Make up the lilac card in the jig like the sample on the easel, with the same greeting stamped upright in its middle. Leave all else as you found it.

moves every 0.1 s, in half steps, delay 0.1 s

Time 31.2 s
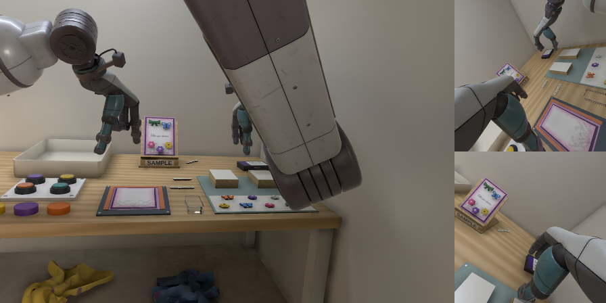C511 R516544513505599511476491597079t522508654i530608655m506608655e533523374 L440538448500600501470501405085t521514652i522370653m508446593e320512406

R552518596493490492500
R542514574495492491500
R527510550497494492500
R516504526
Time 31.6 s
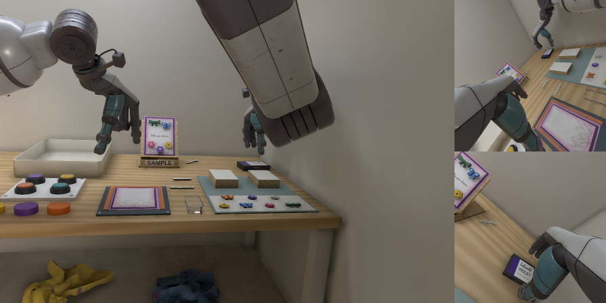C511 R527548532509600504469499595079t522508654i530608655m506608655e527503394 L440538448500600501470501405085t521514652i522370653m508446593e320512406

hold
hold
R500500500
hold
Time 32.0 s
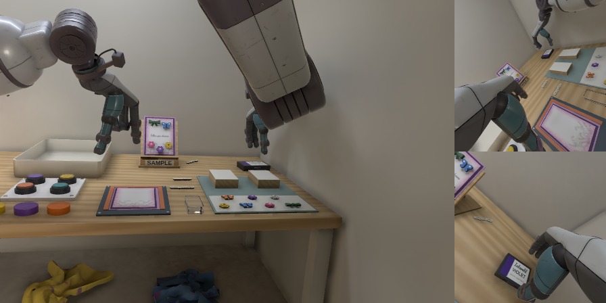C511 R529549535511599504467500595079t522508654i530608655m506608655e525499398 L440538448500600501470501405085t521514652i522370653m508446593e320513406

hold
R496522501
R495546504500498500500
R495564504
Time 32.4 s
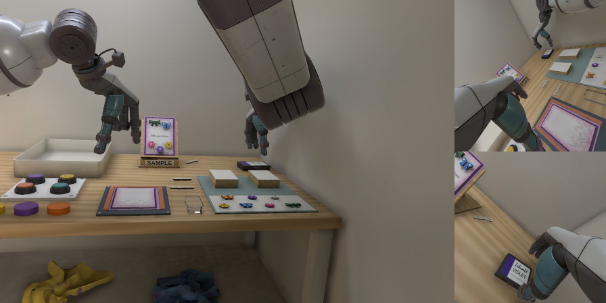C511 R529551535511599504467500595079t522508654i530608655m506608655e524499398 L440538448500600501470501405085t521514652i522370653m508446593e320512406

R498560505
R497552503
R498540501
R499520498
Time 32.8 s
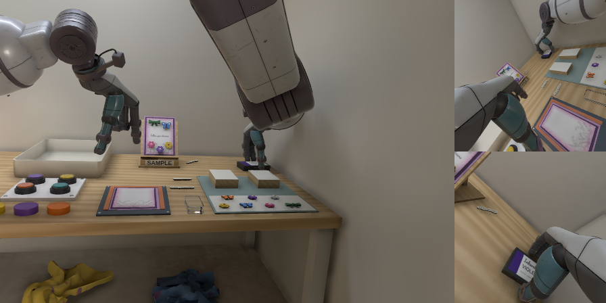C511 R528563536511599504467500594079t522508654i530608655m506608655e521500399 L440538448500600500470501405085t521514652i522370653m508446593e320513406

hold
hold
R500504500t500501500m500498500
Rt500504500i500496500m500495500
Rt500508500i500492500m500491500
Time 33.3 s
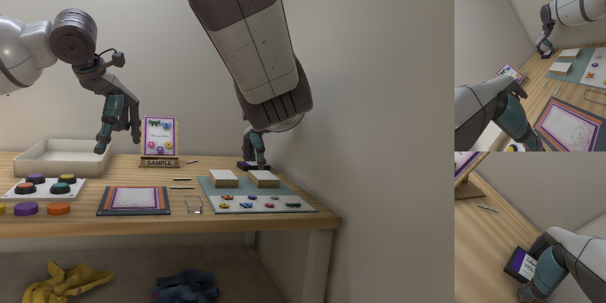C511 R528564536511599505467499594079t522508654i530608655m506608655e520500399 L440538448500600501470501405085t521514652i522370653m508446593e320512406

Rt500511500i500489500m500490500
Rt500510500i500489500m500495500
Rt500502500i500495500m500499500
Rt500504499i500499499m500497499
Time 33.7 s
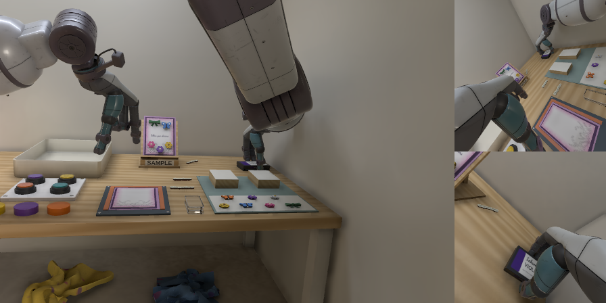C511 R528564536511599505467499594063t522516654i529600655m506599655e520500399 L440538448500600501470501405085t521514652i522370653m508446593e320512406

Rt500511499i500495500m500494499
Rt501518498i500491499m500492498
Rt501517498
Rt501518497i500487498m500489498
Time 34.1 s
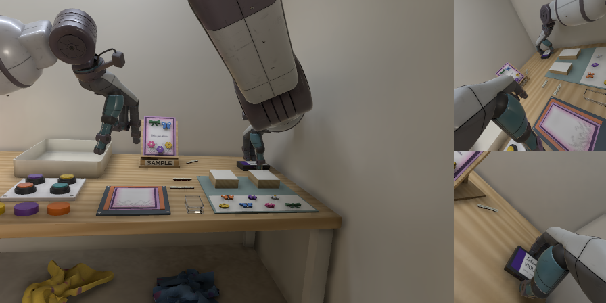C511 R528564536511599505467499594061t522517653i529599655m506599655e520500399 L440538448500600501470501405085t521514652i522370653m508446593e320512406

Ri500488499
Rt500518498
Rt500519498
R502492499 Lt500494502i500503501
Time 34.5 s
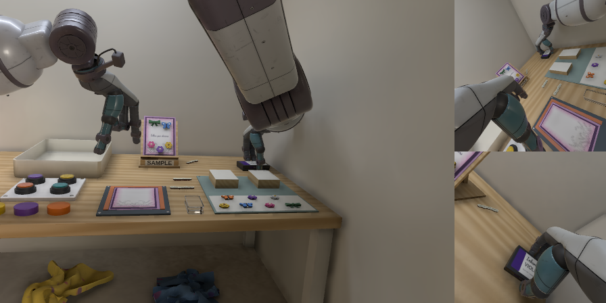C511 R528564536511599505467499594060t522517653i529598654m505598654e520500399 L440538448500600501470501405085t521514652i522370653m508446593e320512406

R502468499 Lt500490502i500506502
R498440494500502500500 Lt500488501i500509502
R493424486500508500500 Lt500490500i500511501
R478438463498518501500 L508502510498502494500t500491499i500511500
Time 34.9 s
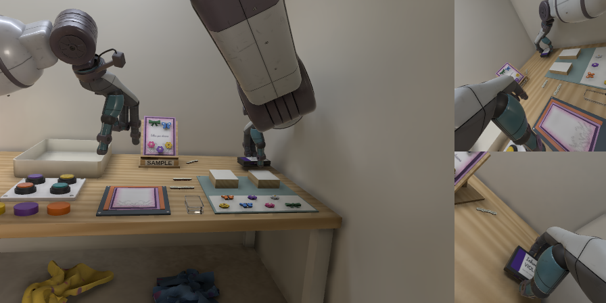C511 R528558536511599504467499594060t522517653i529598655m505597654e522501398 L440538448500600500470501405072t521504654i522377655m508446593e320512406

R463460439498528501500 L520506531494504483500t500497500i500510500
R452482420498538501500 L531510557490504472500t500496500i500503500
R442492406500546500500 L548514585484506457500t500499500i500499500
R437494397497550499500 L562518605480510445500t500496500i500501500m500500498e509518488
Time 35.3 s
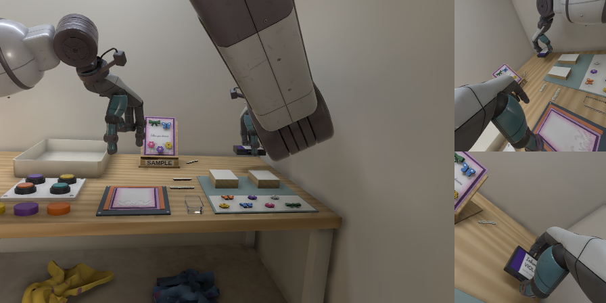C511 R522549525511599502485500599060t522517653i529598655m505597654e527513387 L444539454510599496468500405058t521496653i522389655m508446593e320513405

R433502392497552499500 L568522618477510438500t500500499i500500499m500500499e523522494
R434506394498552501500 L570524622477510436500t500500499i500499500e541526502
R434514394498552501500 L570528622477508436500t500495500i500504500m500500499
R439516403496548499500 L572528621475508437500t500499500i500502500m500500501
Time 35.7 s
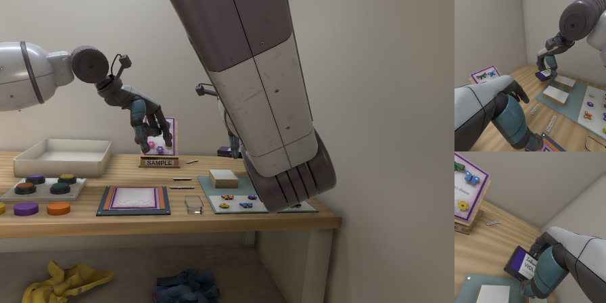C511 R509548503511599499520499598060t522517653i529598655m505597654e524529372 L460542475545587479460498408057t521494653i522388655m508446592e326517405

R455528429496536499500 L573530614476506441500
R474542458496520499500 L571536596479504448500t500502500
R489546483496508499500 L563542551487502469500
R498532494 L548538510495498487500
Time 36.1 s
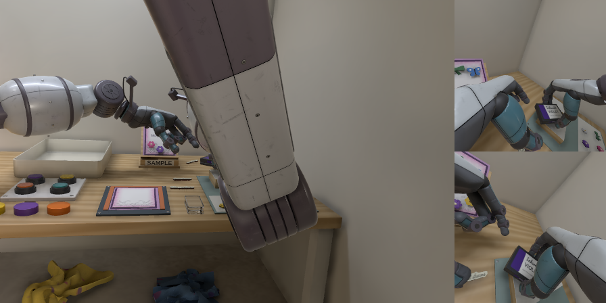C511 R499554487510599495545500589060t522517653i529598655m505597654e516539364 L477548497574554461453499412054t521493653i522391655m508446593e351525409

R499516498t499520498m501491499 L527522492
R499508498
L500502500
L501504502500500500500
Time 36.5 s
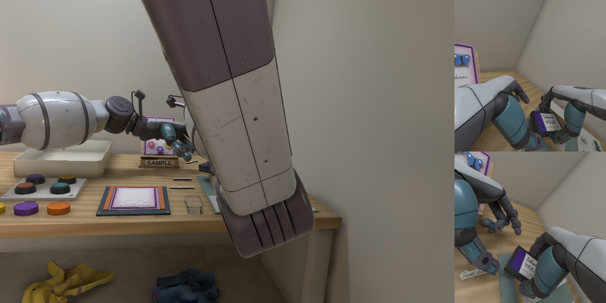C511 R499557487511599495546500589060t521517653i529597655m506598655e516540363 L482551496576552461454500411055t522493653i522390655m508446593e354527408

hold
hold
L502502499
L513512495
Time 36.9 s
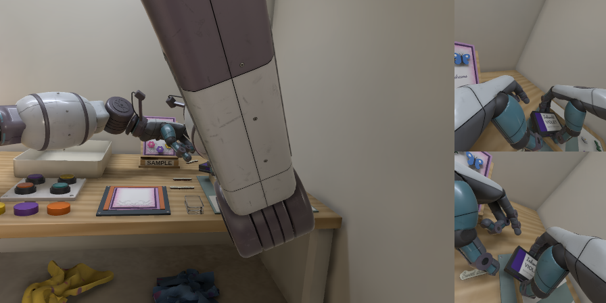C511 R499557487511599495546500589060t521516653i529597655m506597655e516540363 L482552497576552461454500411055t522493653i522390655m508446593e354527408

L528524490
L537532484
L537534484
L533532486
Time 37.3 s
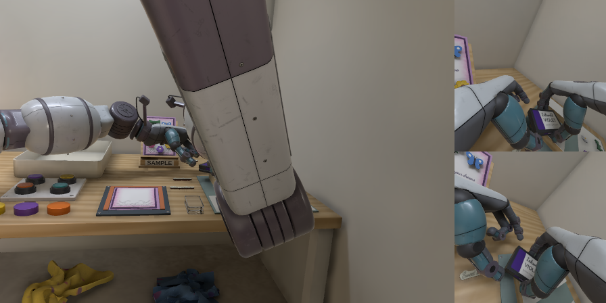C511 R499557487511599495546500589060t521516653i529597655m506597655e516540363 L487556495576552461454500411055t522493653i522390655m508446593e357528407

L529528487
L517516494
L508506497
hold
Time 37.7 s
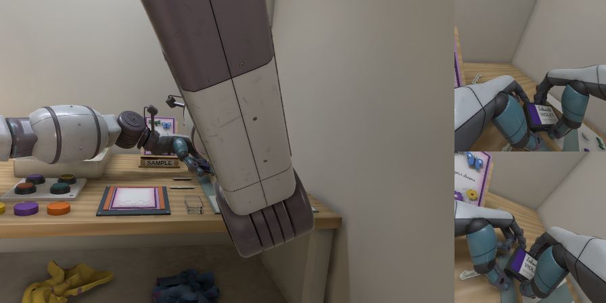C511 R499557487511599495546500589060t521516653i529597655m506597655e516540364 L492561492576552461454500411055t522493653i522390655m508446593e362531406

R500510500 Lt500497500i500502500
Rt502520497i500491499 Lt500494500i500506500
Lt500490500i500509500
Lt500489500i500510500
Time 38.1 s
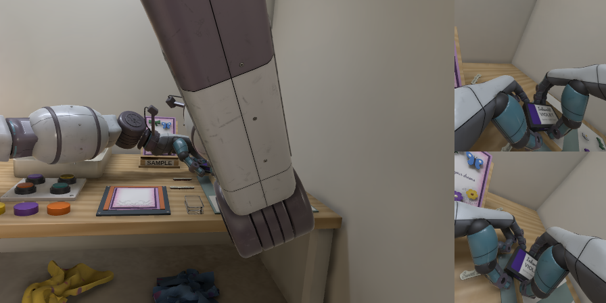C511 R499557487511599495546500589060t521516653i529597655m506597655e516540363 L492561492576552461454500411049t522489653i522395655m508446593e362531406

Lt500490500i500510500
Lt500498500i500502500m500500499
Lt501489499i501509499m500500497
Lt501478497i502520497m500501496
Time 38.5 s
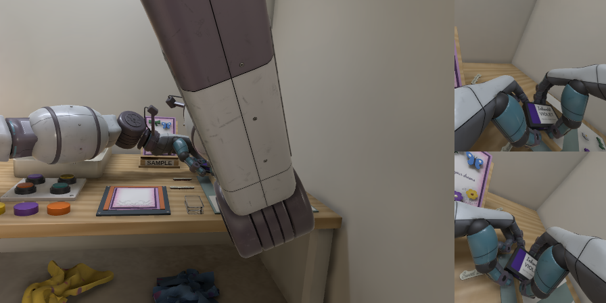C511 R499557487511599495546500589060t522517653i529597655m506597655e516540363 L492561492576552461454500411041t521485653i522402655m508446592e362531406

Lt502471496i503526496m500500496
Lm500500496
Lt502468494i504529494m500500496
Lm500500496
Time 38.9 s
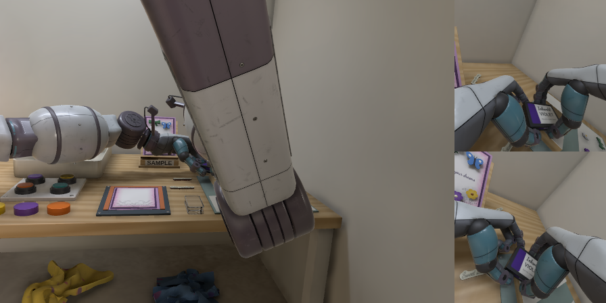C511 R499557487511599495546500589060t522517653i529597655m506597655e516540363 L492561492576552461454500411038t521483653i522403655m508446587e362531406

Lm500500496
Lm500500496
Rt501531495i500483498m500487497
Rt502541490i500476495m501484495 Lm500499497
